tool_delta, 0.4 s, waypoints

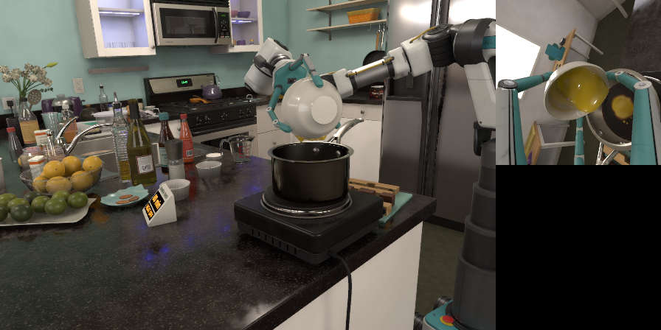R 125 103 706, 20 38 -90, -8 92 37, 107, tips 0 -59 198, 50 31 199, -52 34 199. Base. Camera 371, -2 28 96, 100 5 0

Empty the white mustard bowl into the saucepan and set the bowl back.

R500498506485500500485t500537495i453471490m548469490
